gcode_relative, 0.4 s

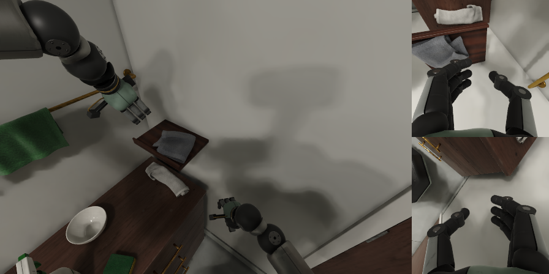R 434 -141 89, 45 10 -89, 89 3 46, 40, tips 0 -30 145, 23 28 146, 0 28 147, -23 28 146. L 646 155 495, 51 -12 -85, 71 63 33, 31, tips 0 25 144, 23 -24 146, 0 -24 147, -23 -24 146. Base. Head -8 42. Camera 137 -11 808, 74 -10 -67, -14 -99 0

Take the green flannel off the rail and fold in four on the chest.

T1 G91 G1 X0.0 Y0.0 Z0.0 A0.0 B0.0 C0.0 S40.5
T2 G91 G1 X-23.9 Y-9.5 Z42.1 A7.8 B-1.0 C-10.4 S29.7
T2 M100 (thumb) 0.0 1.4 1.2
